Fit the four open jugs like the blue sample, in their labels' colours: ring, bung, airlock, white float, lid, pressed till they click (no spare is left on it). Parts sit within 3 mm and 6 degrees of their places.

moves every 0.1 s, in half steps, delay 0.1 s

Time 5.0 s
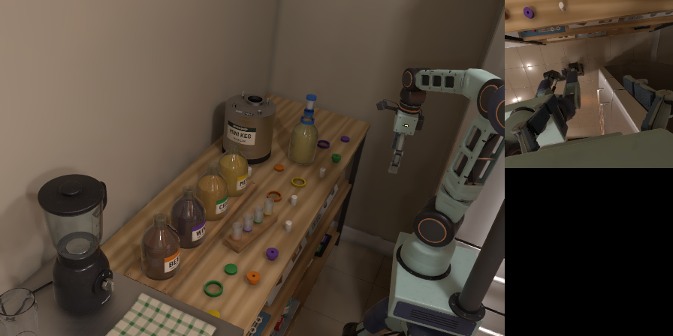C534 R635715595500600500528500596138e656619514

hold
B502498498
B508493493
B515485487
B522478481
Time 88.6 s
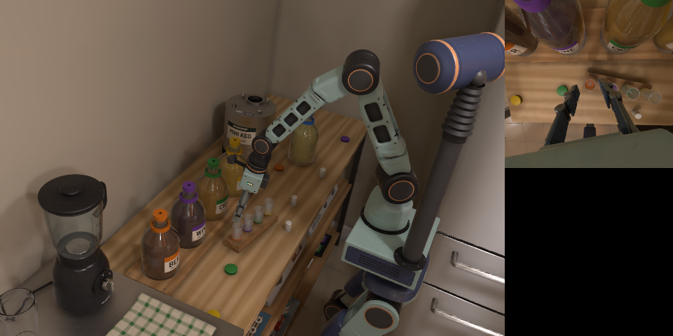C534 R516765579480598504519500598048e583629558

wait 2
R500516500
R500534500
R500550500499500502500
R500556500
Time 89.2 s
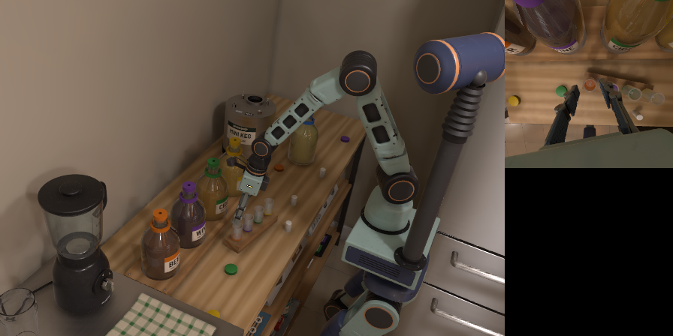C534 R516768579480598504519500598048e581630558

R500546500
R501532498
R501516498
R500506500500502500480
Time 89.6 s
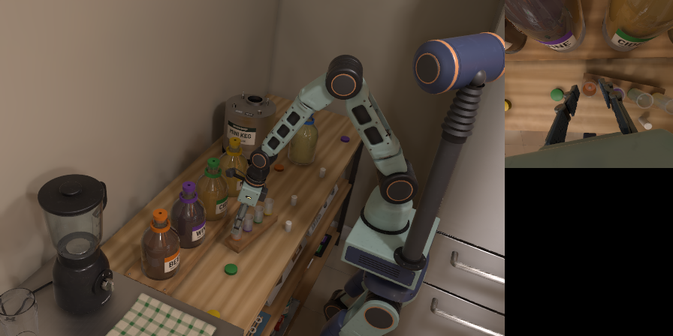C534 R516778579479598504519500598048e574635561

R499502502
R500502500
hold
hold
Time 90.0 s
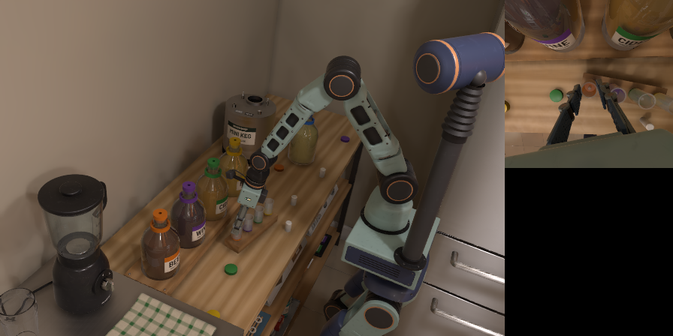C534 R516779579479598504520500598035e573635561

hold
R500478500
R500452500
R493432496500498500500
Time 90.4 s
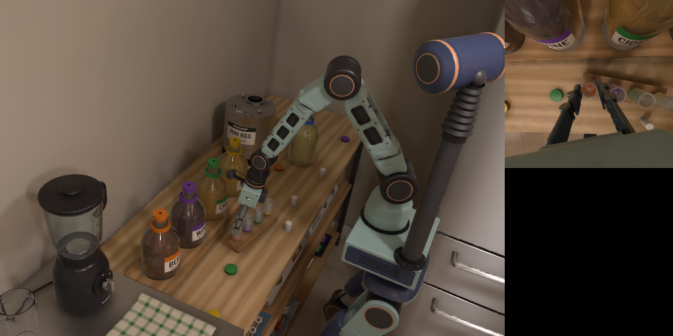C534 R516777579479598504520500598034e574634561

R483422490
R465420477499494497500
R446422466501490498500e519490472
R434426459500490500500e506498474
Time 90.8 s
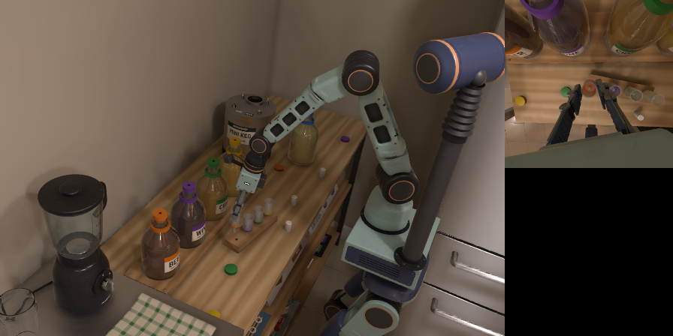C534 R512761576479598503517500598034e584628557

R431430455500490500500
R432432458500488500500
R432432458500488500500
R432430458499490502500
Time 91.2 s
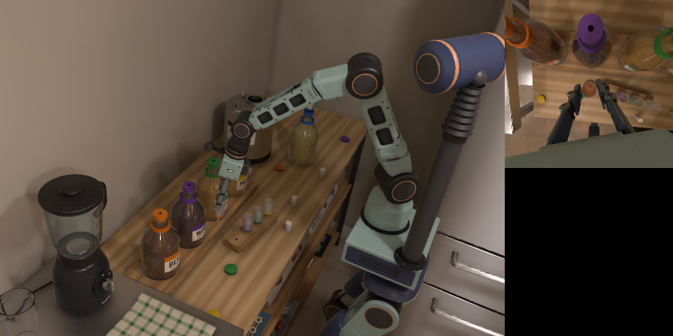C534 R497745567480598502509500600034e584629552

R432428458499488502500
R434430459499488502500
R432432458499490502500
R429434456499490502500
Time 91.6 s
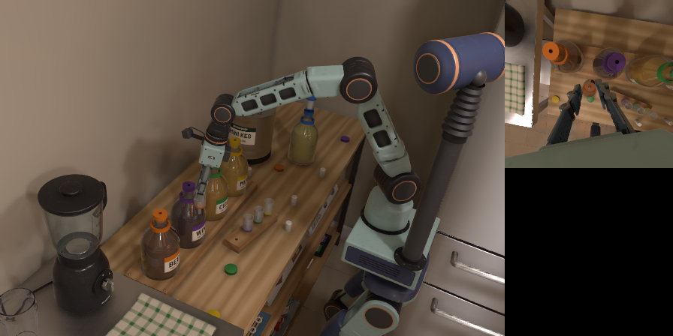C534 R483730558480598500501500600034e579631550

R425440454499488502500
R425454454499490502500
R429468456499494502500
R444482465499496502500
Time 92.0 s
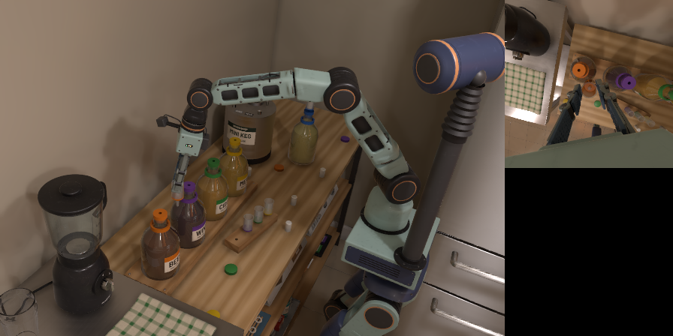C534 R467717548480598499493500600034e569639548

R462494478
R479496488
R490498494
R497500498
